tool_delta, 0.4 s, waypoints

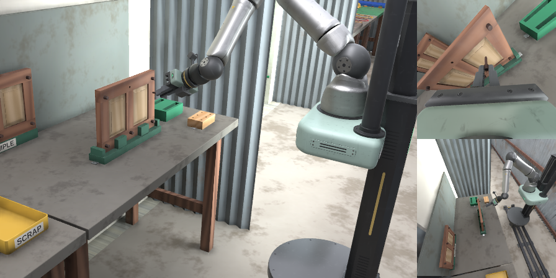R -133 500 1551, -74 54 39, 66 48 58, 10. Base. Camera 690, 2 39 92, 100 -6 0

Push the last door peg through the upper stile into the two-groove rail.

R480431496506513435490
